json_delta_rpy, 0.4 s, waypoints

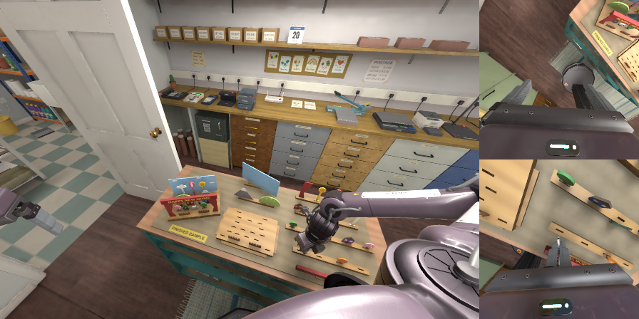R 247 -356 86, 0 0 -100, -11 -99 0, 2. L 419 343 431, 0 0 -100, -1 -100 0, 110. Base. Head -22 42. Camera 120 -21 776, 69 -29 -67, -38 -93 0

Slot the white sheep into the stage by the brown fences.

{"right": {"position": {"x": 60.3, "y": 74.5, "z": 0.0}, "rotation": {"roll": -0.1, "pitch": -0.2, "yaw": -43.5}, "grip": 0.00}, "left": {"position": {"x": -0.7, "y": 0.6, "z": 0.1}, "rotation": {"roll": 0.0, "pitch": -0.1, "yaw": 0.0}}, "base": {"forward": -0.2, "left": -0.1, "turn_left": 0.0}}
